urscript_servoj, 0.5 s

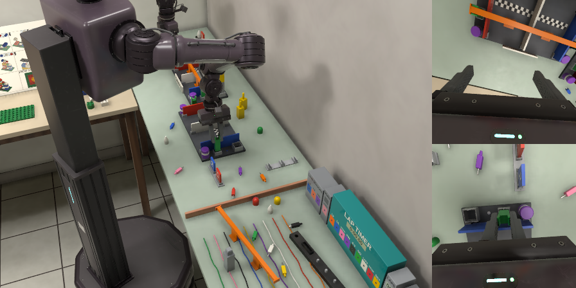R joints 83 31 -123 104 -69 -14 96, 350 -191 863, -9 -22 -97, -93 37 0, 20. L joints 100 46 -124 76 -65 13 111, 548 347 973, 0 0 -100, -18 -98 0, 110. Torso joints 845. Base. Camera -514 -1220 1963, 49 59 -64, 75 -66 -3
servoj([1.4407, 0.5340, -2.1484, 1.8209, -1.2116, -0.2400, 1.6833]) # right
rq_move(208) # right
servoj([1.7388, 0.7988, -2.1662, 1.3344, -1.1292, 0.2201, 1.9390]) # left
rq_move(0) # left
set_torso([0.845])
set_base([0.000, 0.000, 0.0000])

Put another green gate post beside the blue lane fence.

servoj([1.4027, 0.5158, -2.1589, 1.7737, -1.1813, -0.2576, 1.6608]) # right
rq_move(233) # right
servoj([1.7386, 0.7982, -2.1662, 1.3334, -1.1293, 0.2205, 1.9389]) # left
set_base([0.000, 0.000, 0.0001])
